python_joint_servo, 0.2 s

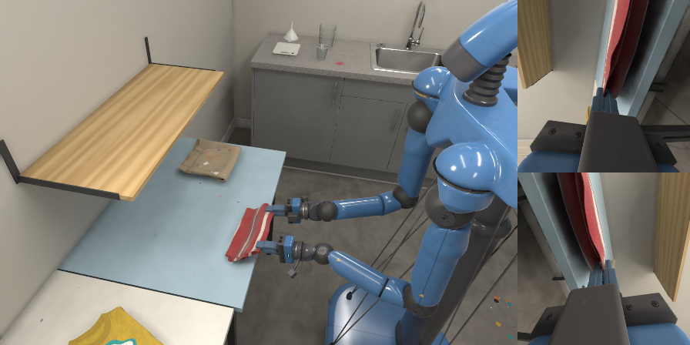R joints -24 -12 104 -62 -23 -26, 557 -93 837, 99 5 -16, 16 0 99, 7. L joints -24 -12 104 -62 -24 -26, 556 91 835, 99 -5 -16, -16 0 -99, 4. Torso joints 597. Base. Camera 405 931 1851, 15 -77 -62, -98 -21 2
right.servo_j([-0.411, -0.207, 1.812, -1.077, -0.408, -0.459])
right.gripper.move(0.007)
left.servo_j([-0.417, -0.208, 1.809, -1.087, -0.412, -0.451])
left.gripper.move(0.004)
torso.move(0.597)
base.move(0.000, 0.000, 0.000)

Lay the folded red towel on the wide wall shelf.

right.servo_j([-0.393, -0.174, 1.891, -0.802, -0.479, -0.748])
left.servo_j([-0.396, -0.176, 1.889, -0.805, -0.479, -0.746])
left.gripper.move(0.006)
